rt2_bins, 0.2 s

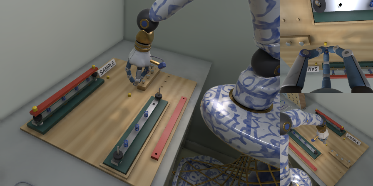R 499 128 106, 12 0 -99, 53 84 7, 10, tips 0 -12 147, 11 7 147, -12 7 147. Base. Camera 217 748 564, 31 -73 -61, -90 -43 6

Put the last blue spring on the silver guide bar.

0 96 139 128 127 121 132 255 128 128 128 128 128 128 128 128 128 128 128 128
